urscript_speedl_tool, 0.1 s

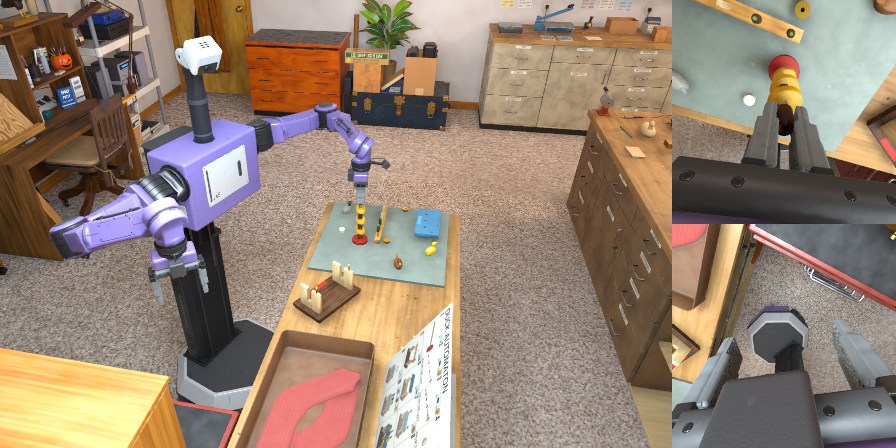R -372 797 899, 0 100 0, -91 0 -40, 94. L 80 931 1545, 0 100 0, -5 0 -100, 16. Base. Camera 1130, 0 56 83, 100 1 0

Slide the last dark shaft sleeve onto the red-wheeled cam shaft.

speedl(in_tool([0.000, 0.000, 0.000, 0.00, 0.00, 0.00]), a=5) # right
rq_move(0) # right
speedl(in_tool([-0.004, -0.003, 0.034, 0.00, 0.00, 0.00]), a=5) # left
rq_move(254) # left
set_base([0.000, 0.000, 0.00])
